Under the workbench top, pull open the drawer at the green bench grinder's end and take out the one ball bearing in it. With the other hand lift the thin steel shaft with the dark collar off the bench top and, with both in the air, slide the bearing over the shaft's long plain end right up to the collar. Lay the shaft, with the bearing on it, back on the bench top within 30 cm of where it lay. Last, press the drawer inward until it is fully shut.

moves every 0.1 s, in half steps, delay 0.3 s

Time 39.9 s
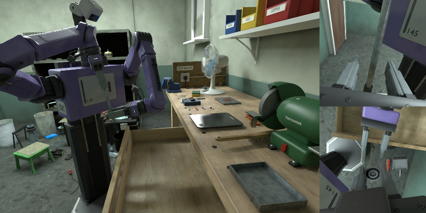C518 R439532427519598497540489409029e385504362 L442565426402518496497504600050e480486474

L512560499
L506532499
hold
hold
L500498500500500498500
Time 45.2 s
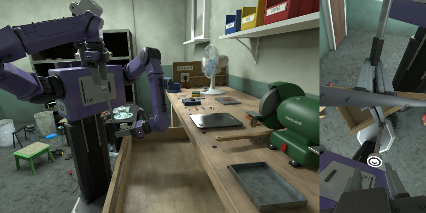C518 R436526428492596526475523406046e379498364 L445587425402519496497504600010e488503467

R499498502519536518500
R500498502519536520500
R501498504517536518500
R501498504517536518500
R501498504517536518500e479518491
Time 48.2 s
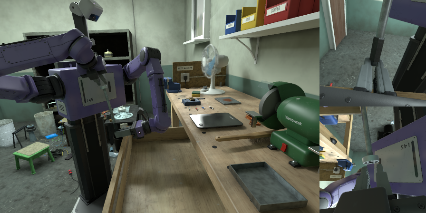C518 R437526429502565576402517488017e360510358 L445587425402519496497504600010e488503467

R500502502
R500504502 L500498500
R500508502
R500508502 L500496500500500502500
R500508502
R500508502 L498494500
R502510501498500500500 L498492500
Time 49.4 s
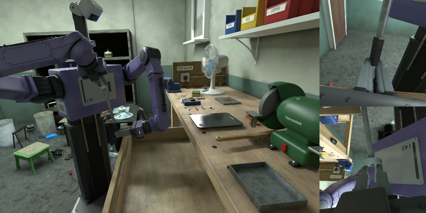C518 R438528429502565576402517488017e360510358 L445587425402520496497504600010e488503467

R500518502 L496486501500500506500
R500518502496500501500
R500520502 L496484499
hold
R500522502
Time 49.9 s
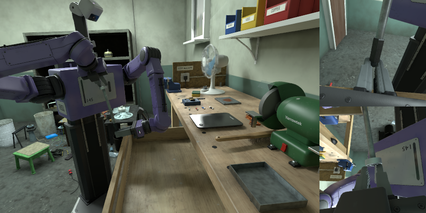C518 R438528430503565576402518489017e360510358 L445587425402519496497504600010e488503467

hold
hold
R503520503494500500500
hold
hold
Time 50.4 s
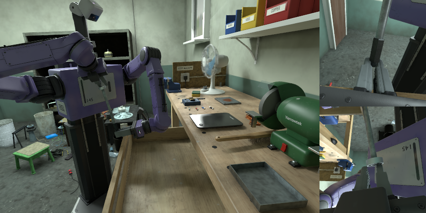C518 R438528430503565576402517489017e360510358 L445587425402520496496503600010e488503467

hold
L496484499
hold
hold
hold
hold
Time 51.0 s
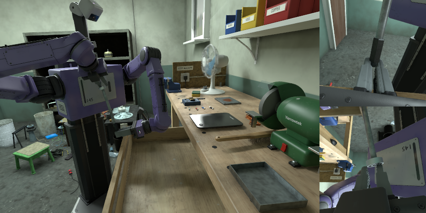C518 R438529430502565576402516489017e360510358 L445587425402519496497504600010e489503467

hold
R502520501
hold
R502522501
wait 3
L494482500
hold
hold
R500522502
hold
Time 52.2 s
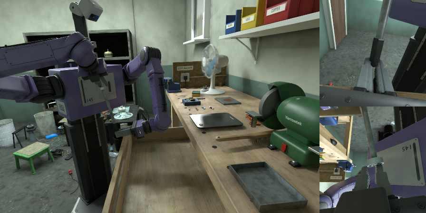C518 R438529430502565576402516489017e360510358 L445587425402520496496504600010e489503467

hold
hold
hold
R502524501
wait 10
R502524501
hold
hold
hold
R503526503
hold
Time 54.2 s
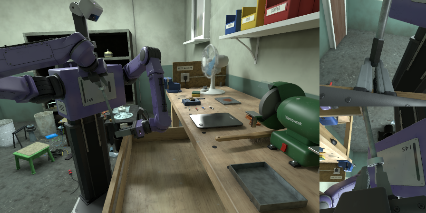C518 R438529430502565576402516489017e360510358 L445587425402520496496503600010e488503467

hold
hold
hold
hold
hold
hold
R500526502
hold
hold
hold
hold
R503526503
hold
hold
R502528501
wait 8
R503528503
hold
hold
R502528501
hold
hold
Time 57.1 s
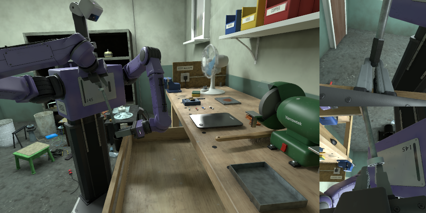C518 R438529430502565576402516489017e360510358 L445587425402520496496503600010e488503467

hold
hold
R503530503
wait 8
R502530501
hold
hold
hold
R500500500500500500500 L500500500500500500500
hold
hold
hold
hold
R500500500497500497500 L496494501499500502500
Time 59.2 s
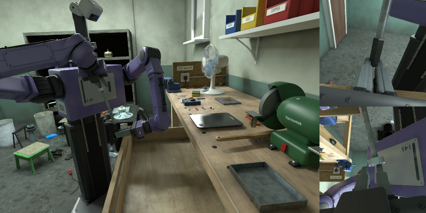C518 R438529429501564577402515489017e360510358 L445588425402521496497504600010e488503467

R500502498497500497500 L494492500497500505500
R500502498497500497500 L496490499498500507500
R500506500 L498492499
R500508502 L498492499
R500512502 L496490501
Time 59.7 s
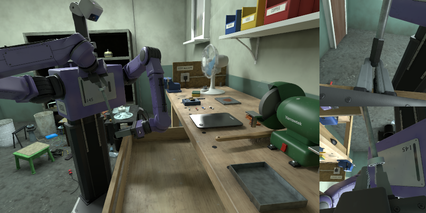C518 R438529430502565576402517489017e360510358 L445587425402520496496504600010e489503467

R500514502496500499500 L496488501499500504500
R502516501 L496486501
R503520503
R503522503 L496484499500502506500
hold
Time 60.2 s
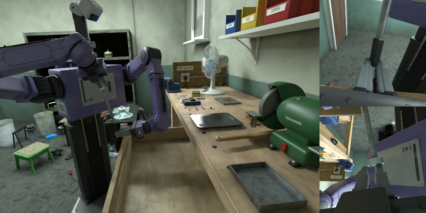C518 R438529429503565576402518489017e359510358 L445587425402519495496504600010e489503467

R502522501 L494482500
R502524501 L494480500
R503524503 L494480500498500509500
R503526503494500500500
L494480500
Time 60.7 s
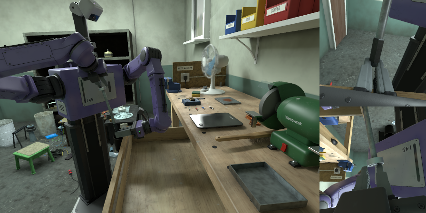C518 R438529430503565576402517489017e359510358 L445587425402520496496504600010e489503467

R502528501
L494478500
hold
R503528503
hold
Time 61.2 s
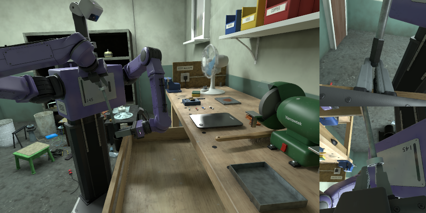C518 R438529430503565576402517489017e360510358 L445587425402519495496504600010e489503468

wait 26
R503530503
hold
hold
R500500500500500500500 L500500500500500500500
hold
hold
L500498502
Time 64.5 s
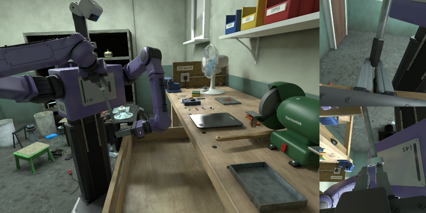C518 R438529430503565576402517489017e360510358 L445587425402520495496504600010e489503468

hold
L498496500
R500500498498500499500 L496494499499500502500
R499502496 L494494500499502504500
R499504496498498499500 L496494499
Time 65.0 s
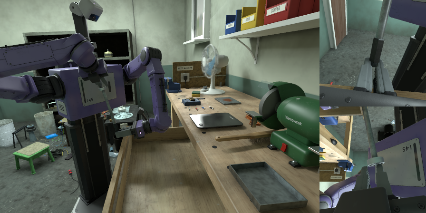C518 R438529430502565576402516489017e360510358 L445587425402520495496504600010e489503468

R500506500 L498492499
R500508502
R500512502498500499500 L498490500499500504500
R500514502 L496488501
R500516502 L496486501
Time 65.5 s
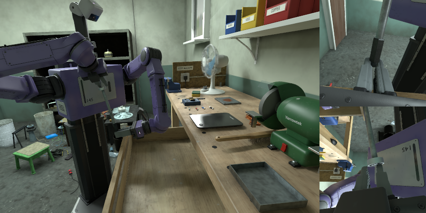C518 R438529429502565576402517488017e360510358 L445587425402519496497504600010e489503468

R502518501496500499500 L496484501500500506500
R502520501 L496484501
R502522501
L496482499
hold
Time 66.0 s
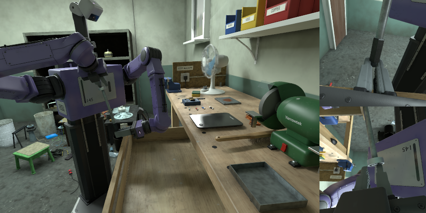C518 R438529429503565576402517488017e359510358 L445587425402519496497504600010e489503468

R503522503
R503524503
L494480500
R502526501 L494480500498500509500
hold
L493480498
hold
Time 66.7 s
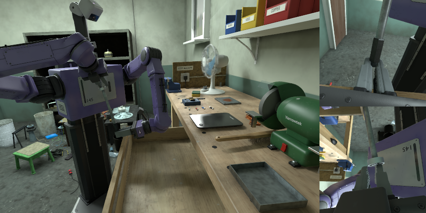C518 R438529430502565576402517488017e360510358 L445587426402520496497503600010e489503468

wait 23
R502528501
hold
hold
hold
R503526503
hold
hold
hold
hold
hold
hold
hold
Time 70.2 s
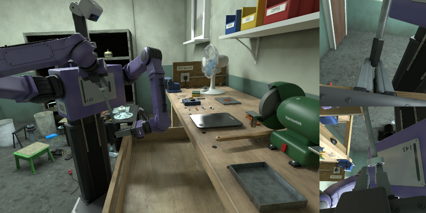C518 R438529430502564576402517489017e360510358 L445587425402519496496503600010e490503468

hold
hold
R502528501
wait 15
R502528501491500498500
hold
hold
R503528503
hold
hold
hold
hold
L493476498
hold
hold
hold
hold
hold
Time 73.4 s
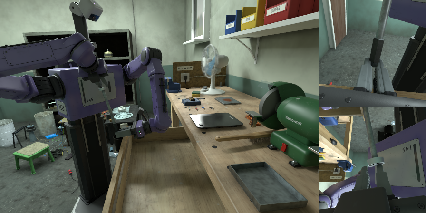C518 R438529430502565576402517488017e360509358 L445587425402520496496503600010e490503468

hold
hold
hold
hold
hold
R502530501
hold
hold
hold
hold
R503530503
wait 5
R502524501495500497500 L491478498
R500520500 L491482498498500507500
R500516500498500499500 L494484500
R500512500 L496488499499500504500
R500506500 L498492499
R500502498498500499500 L498494499499500502500
R500498500
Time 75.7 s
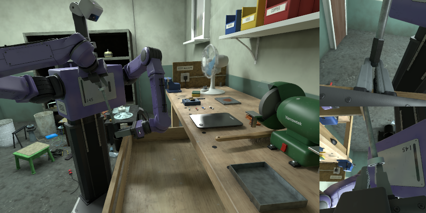C518 R438529429502565576402517488017e359510358 L445587425402520496496504600010e490503468

R498496500 L498496500
R496496501499500494500
R492498500498500492500
R489498499
R489498499
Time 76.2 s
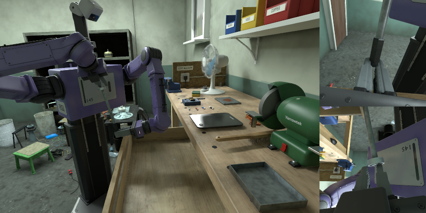C518 R438528429502565576402517488017e359509359 L445587425402519495496504600010e490503468

hold
hold
hold
hold
hold
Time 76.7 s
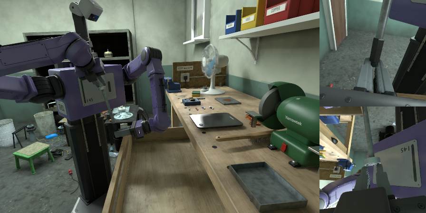C518 R436528429505565576403520488017e357510359 L445587425402519495496504600010e490503468

R498502500 L500498500
R498504500
R500506502 L500496500
R500506502 L500496500500500502500
R500508502 L498494500
R500510502
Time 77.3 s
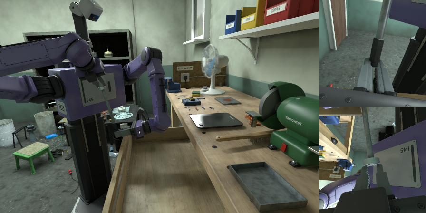C518 R436529429504565576403520488017e356510359 L445587425402519495496504600010e490503468

R502512501498500499500 L498490500499500504500
R502514501
R503516503496500499500 L496486501
R501518504
R501520504 L496484499500502506500
